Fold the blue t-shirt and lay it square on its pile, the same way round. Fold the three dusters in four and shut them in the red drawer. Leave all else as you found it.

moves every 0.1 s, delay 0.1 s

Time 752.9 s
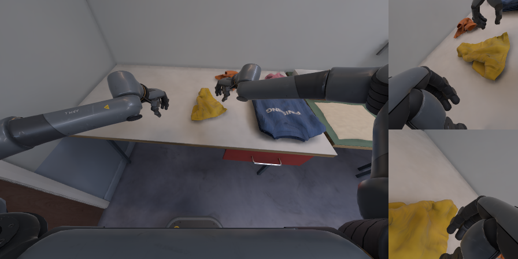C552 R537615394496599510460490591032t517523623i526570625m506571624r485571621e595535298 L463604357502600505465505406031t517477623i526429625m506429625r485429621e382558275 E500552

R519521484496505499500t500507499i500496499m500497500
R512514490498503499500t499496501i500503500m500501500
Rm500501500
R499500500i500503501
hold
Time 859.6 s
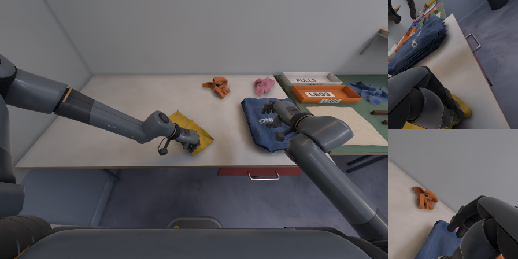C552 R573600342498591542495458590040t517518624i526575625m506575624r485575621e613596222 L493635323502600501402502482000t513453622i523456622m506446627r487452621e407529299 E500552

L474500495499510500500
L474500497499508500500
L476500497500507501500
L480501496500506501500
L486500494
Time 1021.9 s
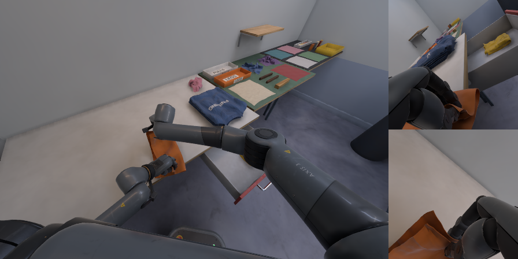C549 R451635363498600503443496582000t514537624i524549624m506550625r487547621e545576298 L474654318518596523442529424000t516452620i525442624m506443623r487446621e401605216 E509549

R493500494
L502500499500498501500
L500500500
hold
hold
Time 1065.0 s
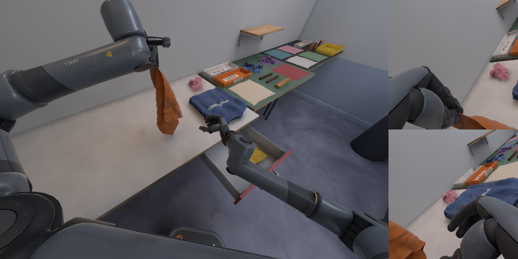C549 R511613355419541541545500589041t517518623i526575624m506576624r485575621e603602253 L461557382492595530506530405000t514456623i524450625m506447625r487452621e391545293 E509549

L500499502501487508500
L500499503501487508500t508464479
L500499503500487508500
L500499503500487508500
L500499503501487508500
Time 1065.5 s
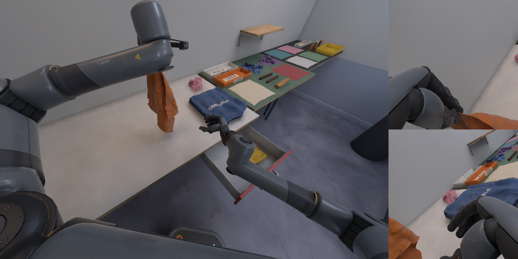C549 R511613355419541541545500589041t517518623i526575624m506576624r485575621e603602253 L460557383471592526524533409000t514456623i524449625m506447625r487452621e401545303 E509549

L500500503501487508500
L500500503500487508500e521495513
L500500504500487508500
L500500503500488508500e519487509
L500501502500493505500
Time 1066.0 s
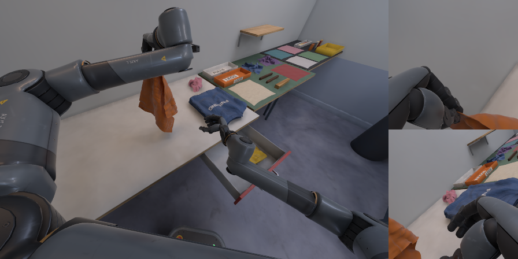C549 R511614355419541541545500589041t517518623i526575624m506576624r485575621e603602253 L459557385453586518539539417000t515456623i524449625m506447625r487452621e413544311 E509549

L500499500
hold
hold
hold
hold
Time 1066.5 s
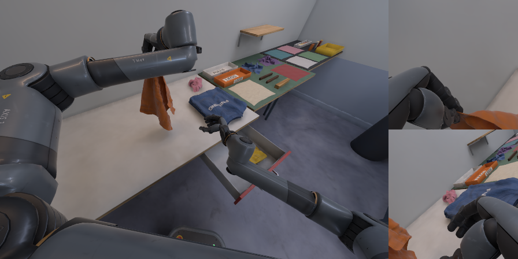C549 R511614355419541541545500589041t517518623i526575624m506576624r485575621e604602253 L459556385449585516541540418000t515456623i524449625m506447625r487452621e416541312 E509549

hold
L500501500
hold
hold
hold
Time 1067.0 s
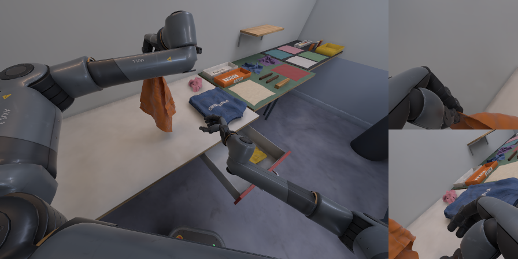C549 R511614355419541541545500589041t517518623i526575624m506576624r485575621e603602253 L459557385449585516541540418000t515456623i524449625m506447625r487452621e415541312 E509549

hold
hold
hold
hold
hold
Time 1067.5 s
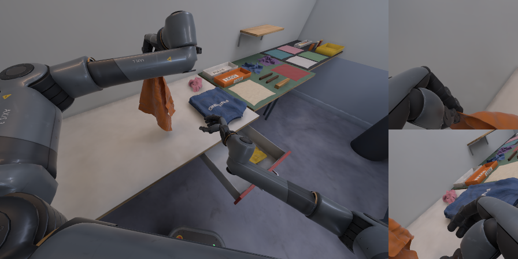C549 R511614355419541541545500589041t517518623i526575624m506576624r485575621e603602253 L459557385449585516541540418000t515456623i524449625m506447625r487452621e415541312 E509549

hold
hold
hold
hold
hold
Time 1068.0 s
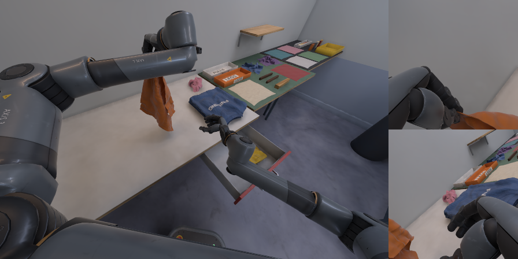C549 R511614355419541541545500589041t517518623i526575624m506576624r485575621e603602253 L459557385449585516541540418000t515456623i524449625m506447625r487452621e415541312 E509549

hold
hold
hold
hold
hold
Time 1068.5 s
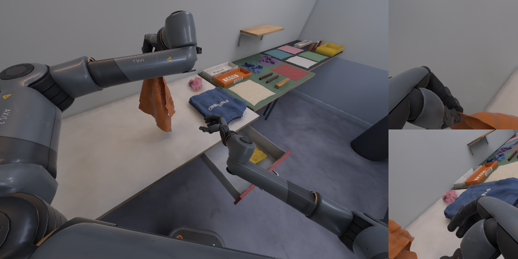C549 R511614355419541541545500589041t517518623i526575624m506576624r485575621e603602253 L459557385449585516541540418000t515456623i524449625m506447625r487452621e415541312 E509549

hold
hold
hold
hold
hold
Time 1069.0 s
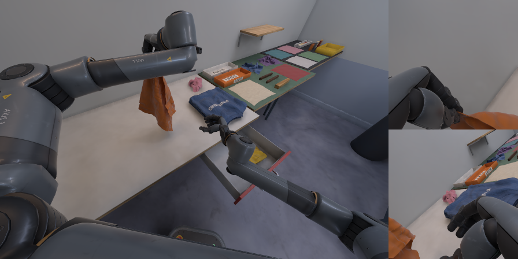C549 R511614355419541541545500589041t517518623i526575624m506576624r485575621e603602253 L459557385449585516541540418000t515456623i524449625m506447625r487452621e415541312 E509549

hold
hold
hold
hold
hold
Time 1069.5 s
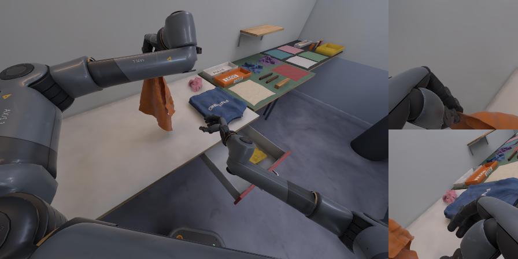C549 R511614355419541541545500589041t517518623i526575624m506576624r485575621e603602253 L459557385449585516541540418000t515456623i524449625m506447625r487452621e415541312 E509549

hold
hold
hold
hold
hold
hold
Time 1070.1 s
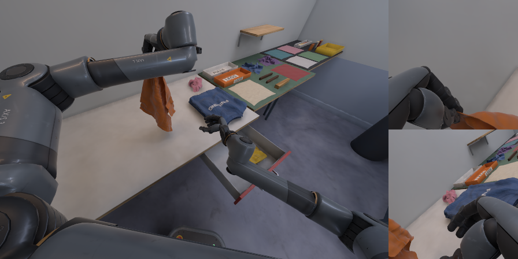C549 R511614355419541541545500589041t517518623i526575624m506576624r485575621e603602253 L459557385449585516541540418000t515456623i524449625m506447625r487452621e415541312 E509549

hold
hold
hold
hold
hold
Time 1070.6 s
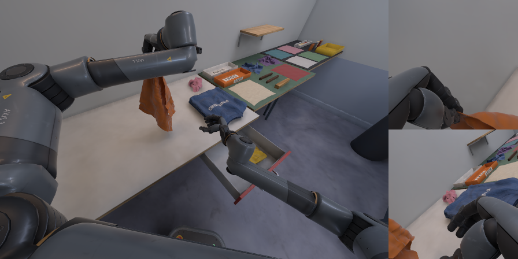C549 R511614355419541541545500589041t517518623i526575624m506576624r485575621e603602253 L459557385449585516541540418000t515456623i524449625m506447625r487452621e415541312 E509549

hold
hold
R493499497502505499500 L503500498500498500500
R487498494504510498500 L504500497500495500500
R484497492504512498500 L504499496500494500500
R484497492504511498500e476517501 L504499495500495500500
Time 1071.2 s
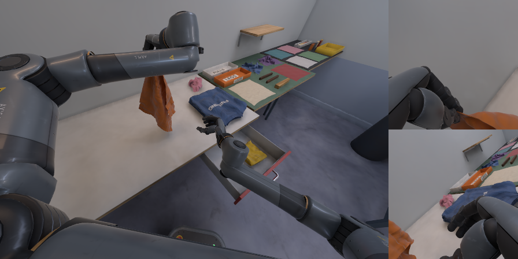C549 R507613354424541550553496584041t517518623i526575624m506576624r485575621e599607251 L460557384449585514545540420000t515456623i524449625m506447625r487452621e417537312 E509549

R484498493504511498500 L505499495500495500500
R485498495504512497500 L505500496500495500500
R485497495504512498500 L505500497499495500500
R484497495504511498500t500503500i500498500m500497500r500497500 L505500497499494500500
R484497496503511497500t500504500i500499500m500499500 L505499496500494500500
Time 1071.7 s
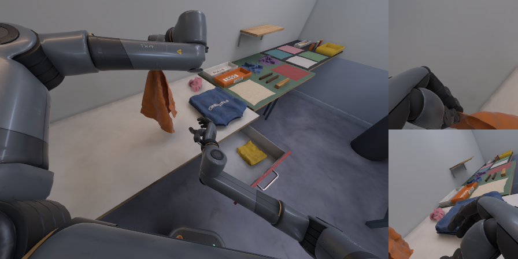C549 R500611351438539568570487570041t517518623i526575624m506575624r485575621e585615252 L462557382448585508553540425000t515455623i524449625m506448625r487452621e422525311 E509549

R484497497503512497500t501514498i499493499m500496499r500498500 L505499496500495500500
R484497500503512497500t500500501i500500501m500499500 L505500496500496500500
R483497502503511496500t501508499i500495500m500496500e470501513 L505500496500496500500
R483496504503511496500t500495501i500501501m500500501e469499515 L505500497500495500500
R482496505503511496500e467498514 L505500497500495500500
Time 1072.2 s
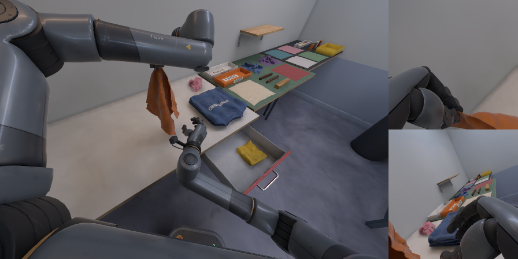C549 R492609351457538582582478553027t517527623i526570625m506571624r485572621e568619256 L465557380447585503559540430000t515455623i524448625m506448625r487452621e428517310 E509549

R482496506502511497500i500502500m500501500 L506500497500495500500
R484496506502511497500 L504499497500495500500
R490497504502507498500 L503499498
R496499501 L501500499
hold
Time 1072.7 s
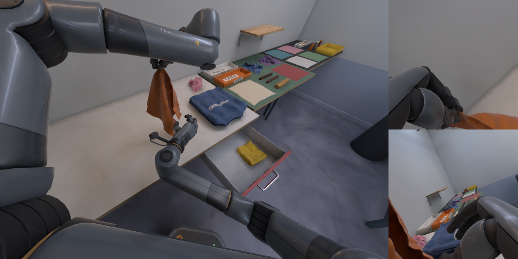C549 R485608354474536590589472537034t517522624i526572625m506572625r485572621e552617262 L467557378447585500564540435000t515455623i524448625m506448624r487452621e435513309 E509549

hold
hold
hold
hold
hold
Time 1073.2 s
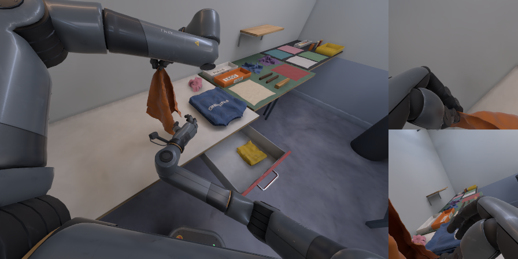C549 R485607354473536589588472538034t517522624i526572625m506572625r485572621e551617262 L467557378447585500564540435000t515455623i524448625m506448624r487452621e434513309 E509549

hold
hold
hold
hold
hold
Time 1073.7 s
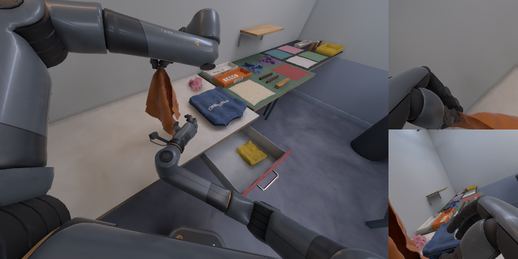C549 R485607354473536589588472538034t517522624i526572625m506572625r485572621e551617262 L466557378447585500564540435000t515455623i524448625m506448624r487452621e434513309 E509549

hold
hold
hold
hold
hold
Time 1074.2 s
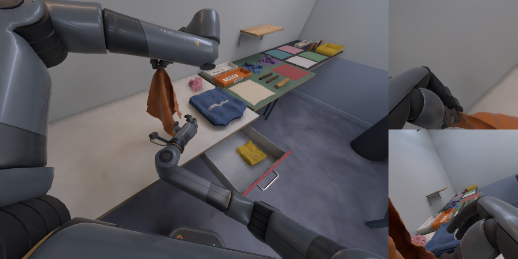C549 R485607354473536589588472538034t517522624i526572625m506572625r485572621e551617262 L466557378447585500564540435000t515455623i524448625m506448624r487452621e434513309 E509549

hold
hold
hold
hold
hold
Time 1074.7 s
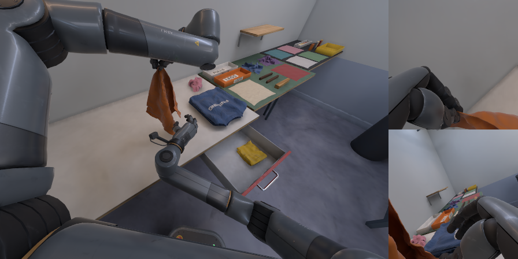C549 R485607354473536589588472538034t517522624i526572625m506572625r485572621e551617262 L467557378447585500564540435000t515455623i524448625m506448624r487452621e434513309 E509549

hold
hold
hold
hold
hold
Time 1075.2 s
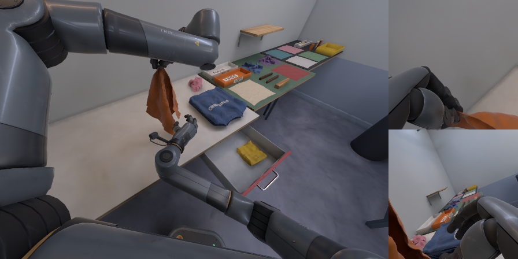C549 R485607354473536589588472538034t517522624i526572625m506572625r485572621e551617262 L467557378447585500564540435000t515455623i524448625m506448624r487452621e434513309 E509549

hold
hold
hold
hold
hold
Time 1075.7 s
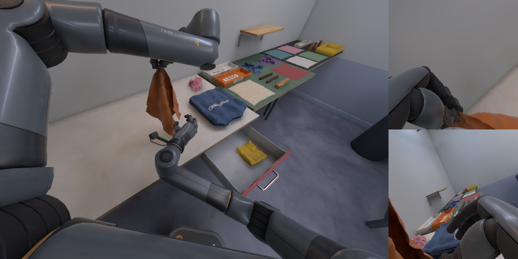C549 R485607354473536589588472538034t517522624i526572625m506572625r485572621e551617262 L467557378447585500564540435000t515455623i524448625m506448624r487452621e434513309 E509549

hold
hold
hold
hold
hold
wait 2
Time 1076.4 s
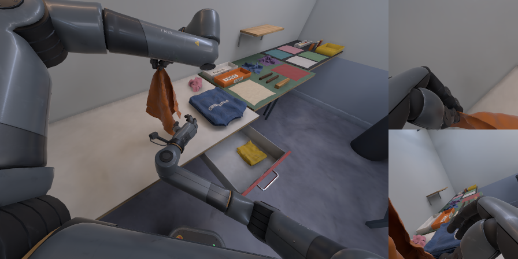C549 R485607354473536589588472538034t517522624i526572625m506572625r485572621e551617262 L467557378447585500564540435000t515455623i524448625m506448624r487452621e434513309 E509549

hold
hold
hold
hold
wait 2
R496504508
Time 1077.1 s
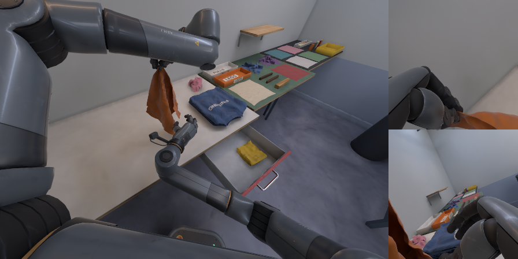C549 R485607354473536589588472538034t517522624i526572625m506572625r485572621e551617262 L467557378447585500564540435000t515455623i524448625m506448624r487452621e434513309 E509549

R491508517e494491515
R490509521e495487522
R491509521e496485522
R492509521e495485520
R492507520e494484519
